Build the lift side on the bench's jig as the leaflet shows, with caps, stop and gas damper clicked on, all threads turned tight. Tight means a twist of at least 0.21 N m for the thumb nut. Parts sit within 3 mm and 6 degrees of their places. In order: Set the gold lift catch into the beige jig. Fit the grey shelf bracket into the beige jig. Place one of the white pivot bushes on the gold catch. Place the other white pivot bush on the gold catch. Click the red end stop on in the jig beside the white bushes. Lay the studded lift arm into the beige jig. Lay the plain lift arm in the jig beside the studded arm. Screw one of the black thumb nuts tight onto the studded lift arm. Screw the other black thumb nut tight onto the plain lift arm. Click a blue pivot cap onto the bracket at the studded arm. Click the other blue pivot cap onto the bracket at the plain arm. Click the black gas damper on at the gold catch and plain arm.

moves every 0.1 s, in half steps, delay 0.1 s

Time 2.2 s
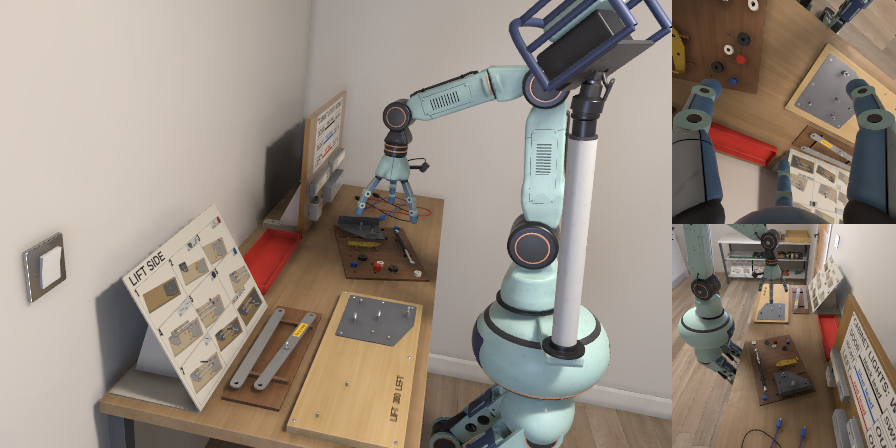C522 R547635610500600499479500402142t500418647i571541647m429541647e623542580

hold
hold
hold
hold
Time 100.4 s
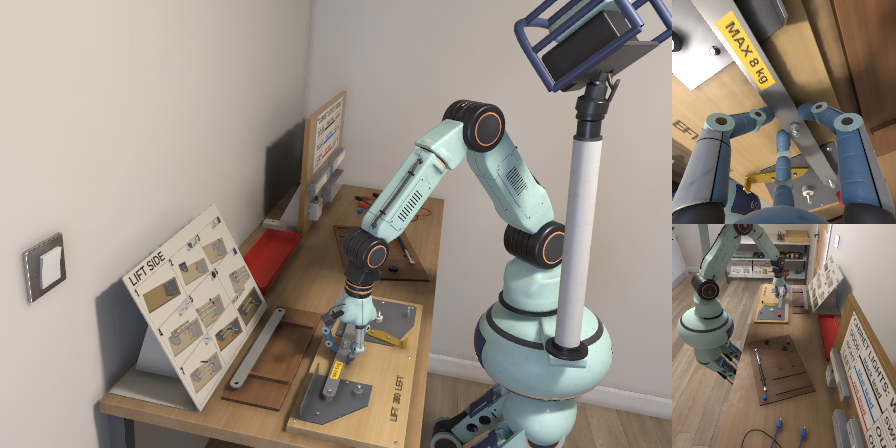C522 R523688523495600501469497595029t500479645i523514647m482509644e578564555

R500506500
R500498500
hold
Ri490493496
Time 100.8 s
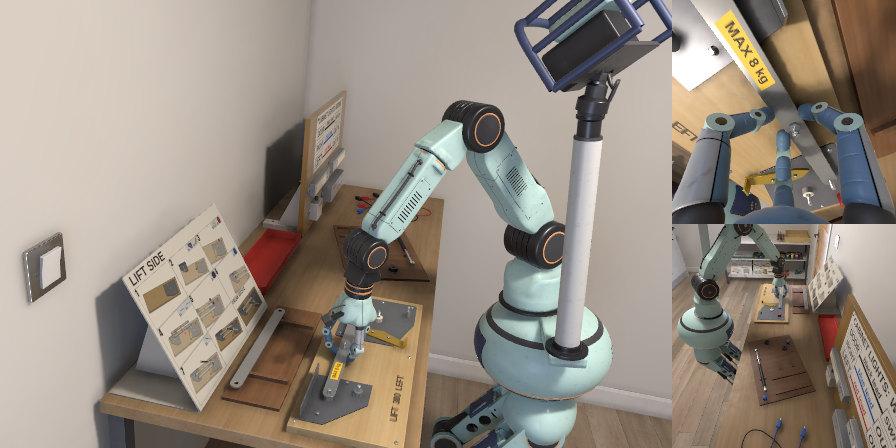C522 R523688523495600501469497595029t500480645i523514647m482509644e578564555

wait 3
R500500500t500501500i494496498m502501500
Rt500501500i499499500m501500500
Rt500498500i501501500m499501500
Rt500496500i503502500m497502500
Rt500493500i505503499m494504500
Rt500491501m492506501
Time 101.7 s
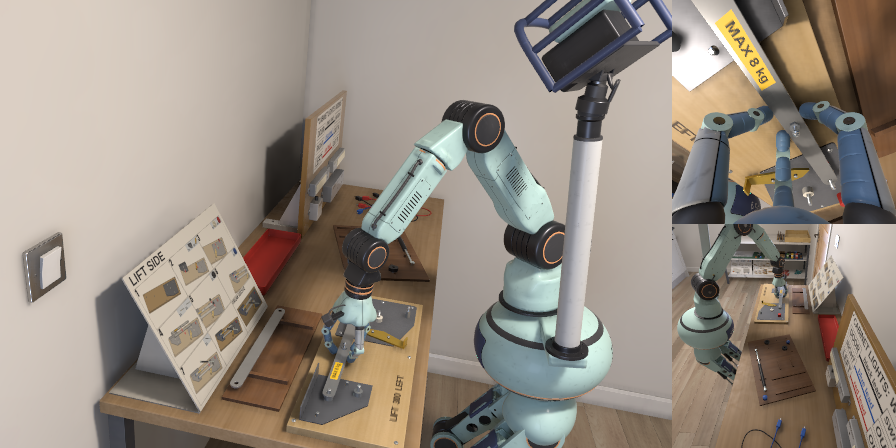C522 R523688523495600501469497595034t500476645i525515647m480510645e578564555

Rt500494501i502501500m494505502
hold
R500498500t500499501i499499500m498501501
R500490500
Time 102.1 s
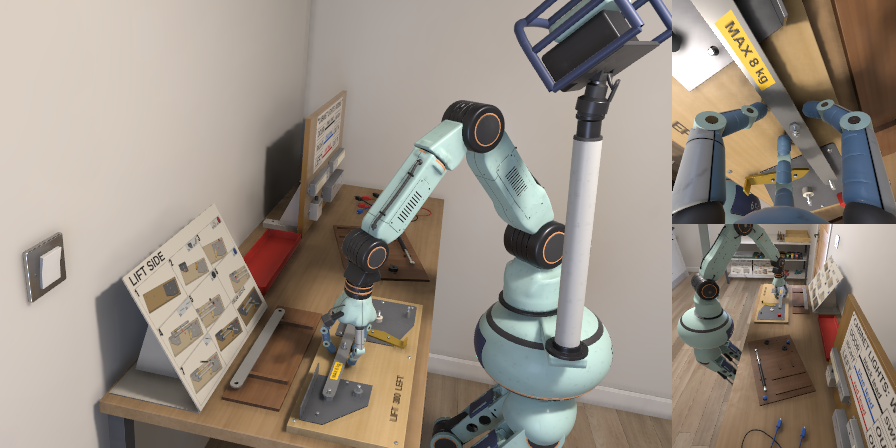C522 R523688523495600501469497595046t500469646i528517647m474515646e578564555

R498478502500498500500
R496464501500496500500
R485456503500490498500
R464456505500480498500
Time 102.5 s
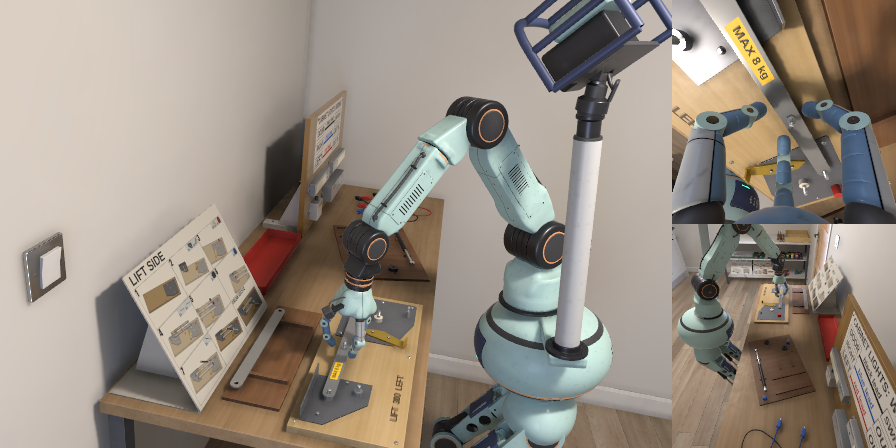C522 R523682523495600501467497594047t500469647i528516647m473515646e580562556

R443462509501468496500
R422474511501456494500
R406486512499448494500
R397494516499440494500
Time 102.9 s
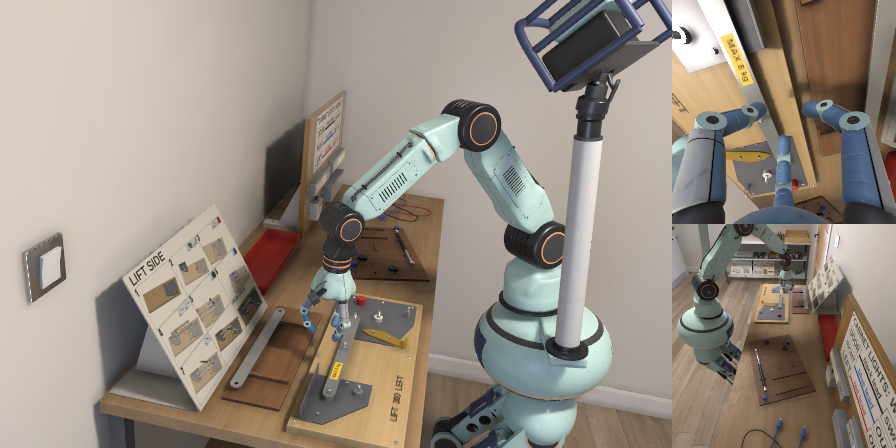C522 R512675524498600501447498585047t500469647i528516646m473515646e577564558

R395500518499438496500
R395506516499440496500
R404514514497444495500
R416526512496450497500
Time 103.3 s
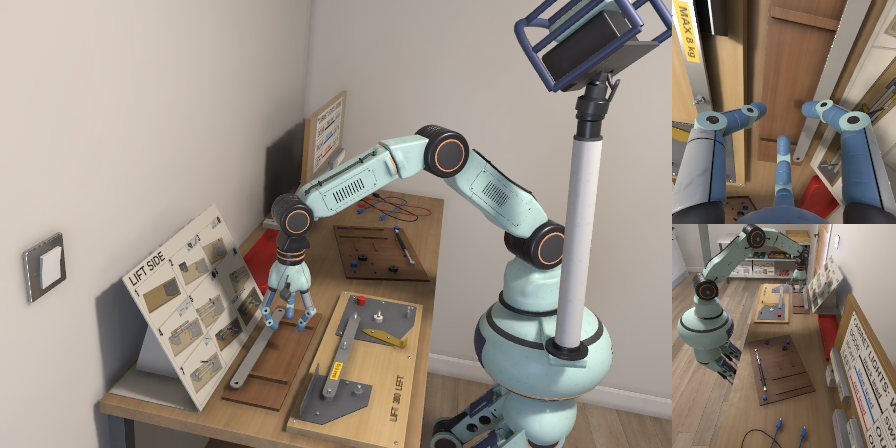C522 R489675528503600500415502553047t500469647i528516646m473515646e563580557

R431536511498460500500
R452540507498472500500
R473536503498484500500
R487526502500492502500
